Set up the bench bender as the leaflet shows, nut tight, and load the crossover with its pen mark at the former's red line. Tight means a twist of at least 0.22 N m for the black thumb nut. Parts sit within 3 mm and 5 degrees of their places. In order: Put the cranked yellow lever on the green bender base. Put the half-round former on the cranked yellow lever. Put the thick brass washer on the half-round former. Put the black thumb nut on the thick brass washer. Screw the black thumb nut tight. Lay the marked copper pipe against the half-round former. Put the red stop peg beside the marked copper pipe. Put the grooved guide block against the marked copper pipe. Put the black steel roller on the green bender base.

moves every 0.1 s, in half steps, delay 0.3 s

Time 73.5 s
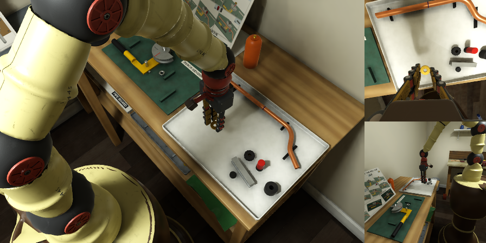C560 R507710378501600499560499420028e462559333

R436496632502468502500
R436498632502468502500
R438498632504466503500
R438496632504466501500
R436496632504468501500
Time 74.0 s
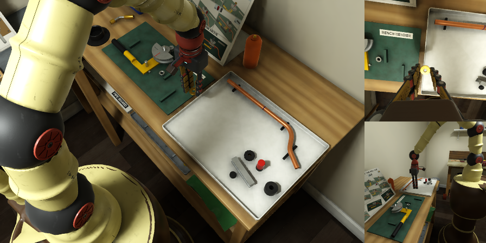C560 R492710408501600498578499438028e457563346

R436496632504468501500
R439500628502468502500
R442502621502470502500
R454510595502476500500
R469518561504484501500
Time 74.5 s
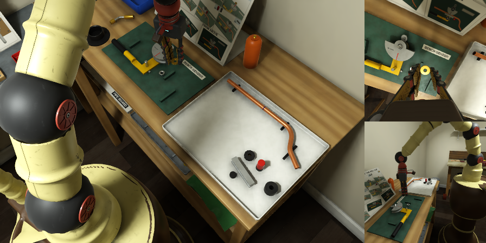C560 R476709441501600499593499462028e451573365

R486518528504492501500
hold
R500498500
hold
hold
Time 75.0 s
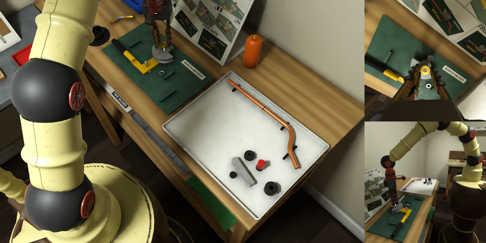C560 R466713463500600499598500480028e447584377

hold
hold
R503496495
hold
R503496495
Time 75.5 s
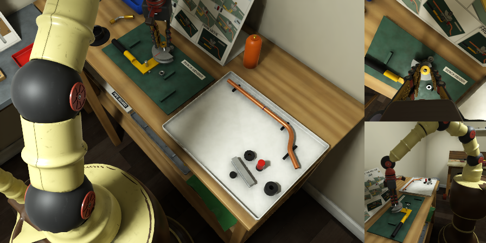C560 R466713463500600500598500480028e447585378

hold
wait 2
R500498498
R500502498
R501506496
R499508496
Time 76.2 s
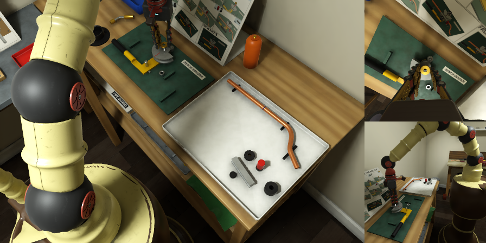C560 R466713463500600500598500480028e447584377

R499510496
R498510498
R500508498
R501508496
R501508496
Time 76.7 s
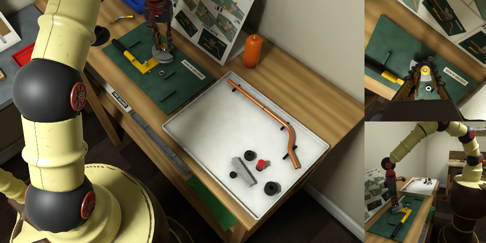C560 R466716463500600500598500480028e447586378

R501510496
hold
hold
hold
R499496496500500500518
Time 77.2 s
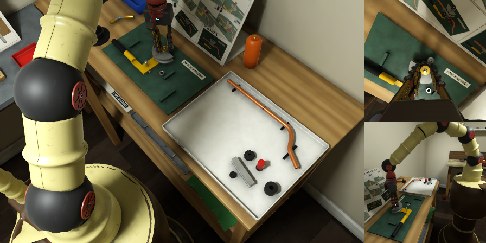C560 R466719463500600500598500480028e447588379

hold
hold
R500496498
hold
hold
hold
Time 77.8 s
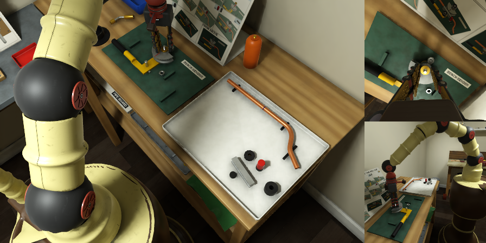C560 R466719463500600500598500480036e447588379

R501478496
R504456493500498500500
R515436475502494500500
R531434447500490500500
R552452417500486500500
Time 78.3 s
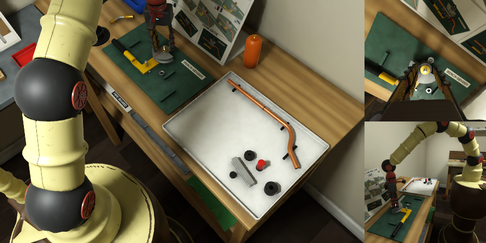C560 R466717463500600500598500480046e447587379

R567478393500482500500
R574498380500480502500
R573500382498480500500
R573500382498480500500
R573500382498478500500
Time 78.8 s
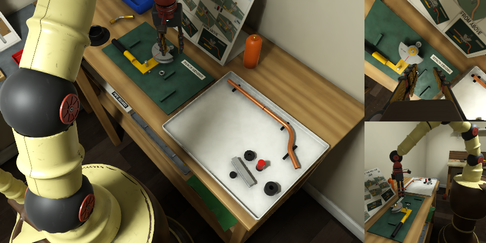C560 R477707445500600501600500491046e451574367

R574498380498478500500
R574498380498478500500
R574498380498478500500
R574500380498478500500
R574500380498480498500
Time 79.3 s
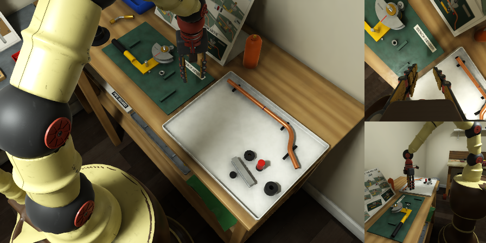C560 R496708416500600501600500510046e459566351

R576500381498480498500
R574500380498478498500
R576500381498478500500
R574500380498478500500
R575500383498480500500
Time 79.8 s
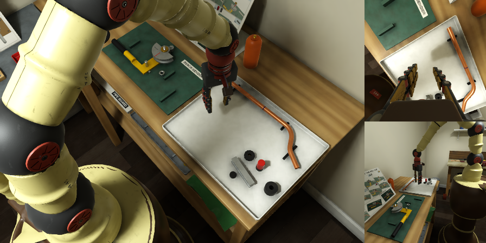C560 R514708386500600501596500528046e466561336

R569508392498482498500
R558518406498484498500
R538528436498488498500
R521530468
R506522489
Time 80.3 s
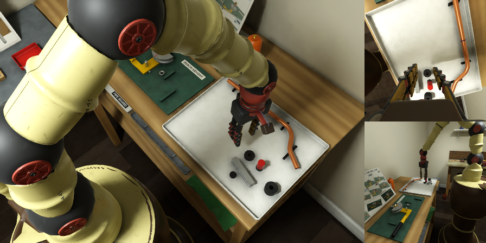C560 R532710358499600501590500544046e474560323

hold
hold
hold
R498496500
R500498500500498500500
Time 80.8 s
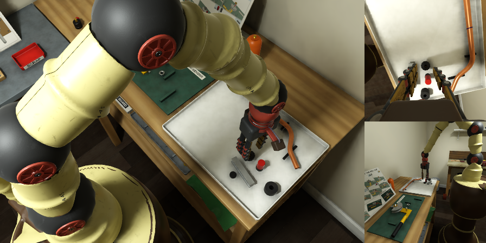C560 R537716351500600500588500548046e480564321

hold
R498508500500500500500
R498520502
R498532502
R500536502
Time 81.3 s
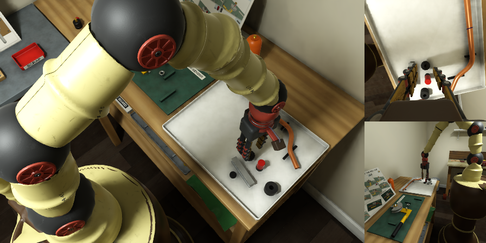C560 R537716351500600500587500549046e480564321

R500532500
R500526500
R498520500
R496516499
R498508500
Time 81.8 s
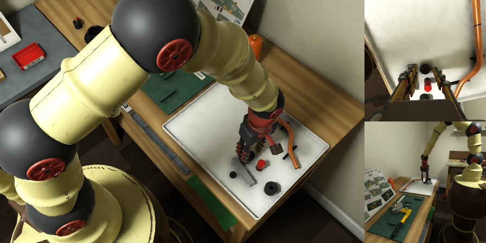C560 R537724352500600500588500548046e484568323

hold
hold
hold
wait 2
R496498499
R494498501
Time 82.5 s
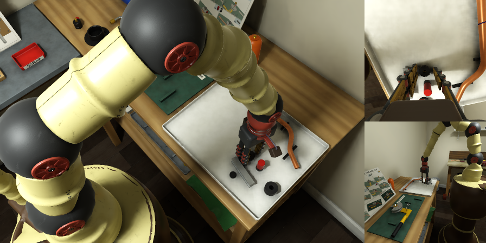C560 R537727352500600500588500548046e487571325

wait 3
R498496500500500500460
R498496500500500500460
R498498500500500500460
hold
hold
R498496498500500500460
R498496498500500500464
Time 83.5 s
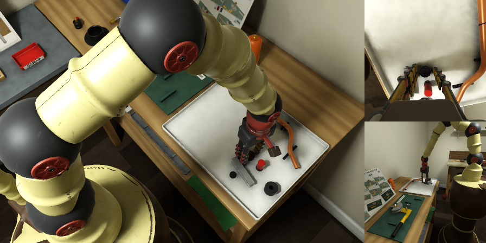C560 R537728352500600500588500548046e486571325

hold
hold
hold
R498488500
R498466500
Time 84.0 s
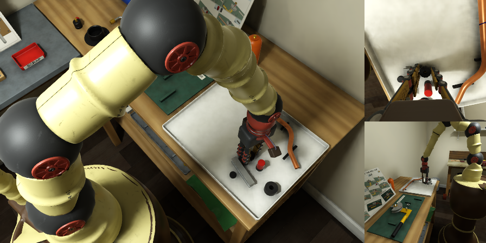C560 R537728352500600500588500548033e487571325

R495440503500498498500
R492420509500496500500
R480418527500488500500
R459438561500472502500
R440462594500456500500
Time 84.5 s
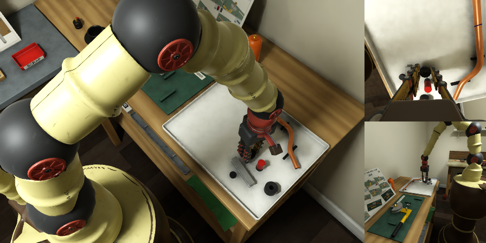C560 R537722352500600500587500549032e483567323

R427482614500446502500
R422492621500442502500
R420496620502442502500
R418496620504442501500
R420496618504442501500
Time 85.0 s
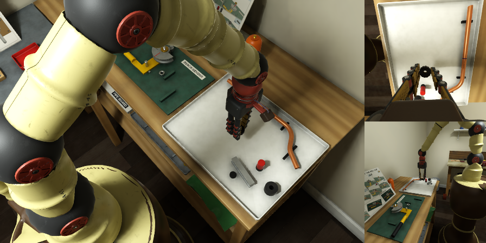C560 R526709369501600499571500570032e472561327

R420496620502442500500
R422496621502442502500
R422496621502442502500
R422498619504442503500
R422496619504442503500
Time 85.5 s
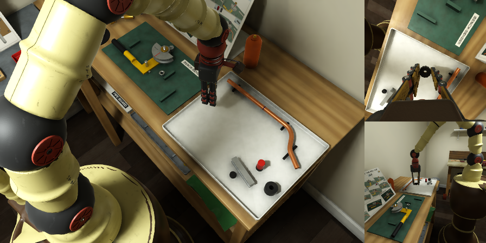C560 R506709400501600499528501596032e463563342

R422496619504440503500
R424496621502440502500
R422498621502442500500
R425498617502444500500
R429500608504448503500
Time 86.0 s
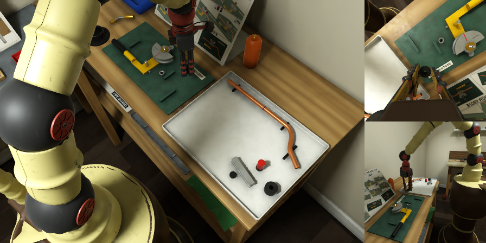C560 R486709430500600499478501598032e455570358

R443506590504456503500
R462518557504470501500
R482520529502484500500
R494512509
R500500500502498500500
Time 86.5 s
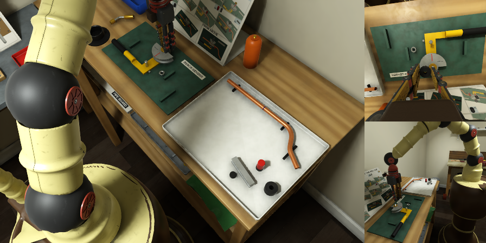C560 R468710459500600499437501578032e447581374

R501496496
hold
hold
hold
hold
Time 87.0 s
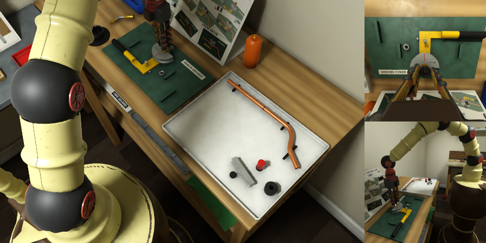C560 R465713463500600500431500572032e446584377

R503496495
hold
hold
R500496498
hold
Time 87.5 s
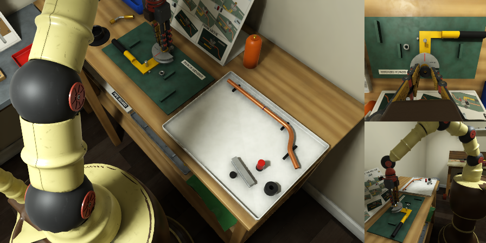C560 R466713463500600500431500573032e446584377

hold
R500500498
R502504498
R502508498
R502508498
R501506496
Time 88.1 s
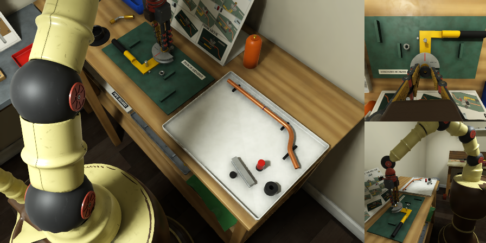C560 R466713463500600500431500573032e447584377

R500510498
R500512498
hold
R500496498
hold
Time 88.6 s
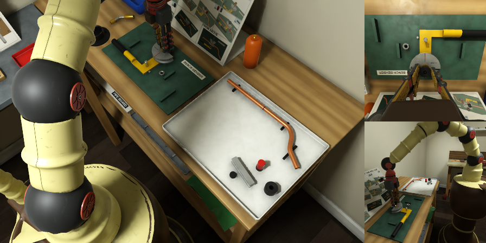C560 R466716463500600500431500573032e447586378

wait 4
R500496498502518500506
R500496498502542500500
R502496498500576500500
R502496498500602500500
R502496498500616498500
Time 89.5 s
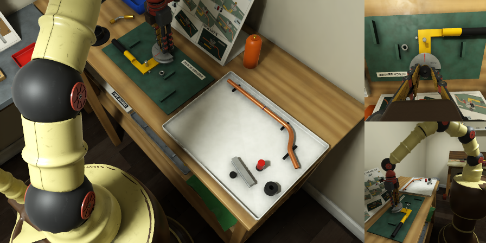C560 R466716463500600500437500578032e447586379

R502496498500620498500
R502496498500620498500
R502496498500620498500
R500496498500620498500
R501496496500622498500
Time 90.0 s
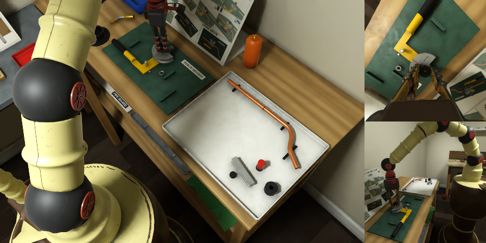C560 R466717463500600500523500597032e447587379

R501496496500622500500
R501496496500620498500
R501496496500620498500
R501496496500620498500
R501496496500620498500
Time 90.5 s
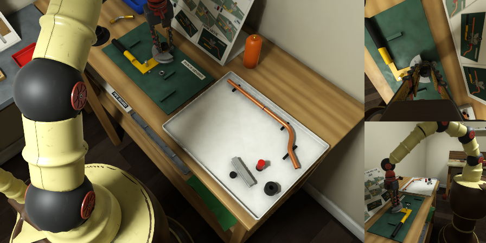C560 R466717463500600500596500528032e447587379

R501496496500620498500
R498496498500620498500
R498496498500620498500
R498496498500620498500
R498496498500620498500
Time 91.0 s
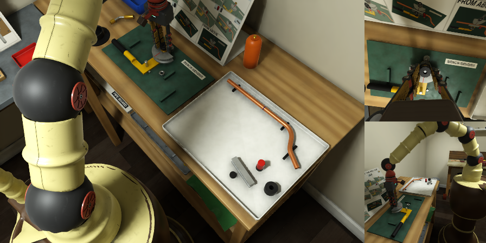C560 R467717463500600500573500431032e447587379

R498496498500620500500
R498496498500620500500
R500496498500620500500
R500496500500620500500
R500496500500620498500
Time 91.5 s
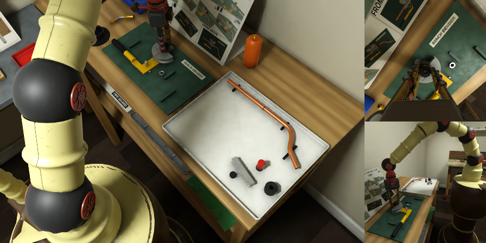C560 R467717463500600500477500403032e447586378

R500496500500616498500
R500496500500598498500
R500496500502572500500
R500496500502540500500
hold
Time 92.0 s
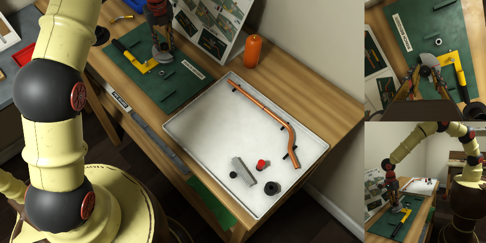C560 R466717463500600499405500469032e447587379

hold
hold
R500496498
hold
hold
hold
R501496496
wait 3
R500496498500482500515
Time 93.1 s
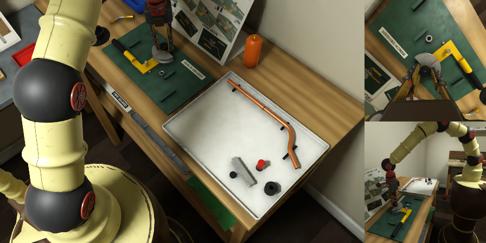C560 R466717463500600500400500493032e447587379

R500496500500460500509
R500496500500428500500
R500494500502400500500
R501496496502386502500
R501496496500384502500
R501496496500384500500
